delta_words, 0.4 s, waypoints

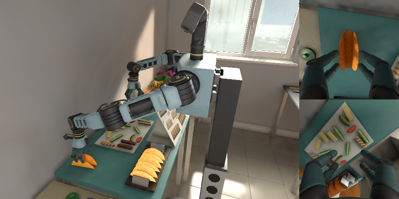R -97 566 1234, 0 100 0, 87 0 49, 53, tips 19 -35 131, 19 35 131, -19 35 131, -19 -35 131. L -350 728 847, 0 100 0, 21 0 98, 44, tips 19 30 131, 19 -31 131, -19 -31 131, -19 30 131. Base. Camera 1629, 0 42 91, 100 -1 0

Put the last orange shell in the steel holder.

R right 0 open 1t500500500i500500500m500500500r500500500 L right 1 up 12 close 17t500494499i500509498m500509498r500492498 B500500500
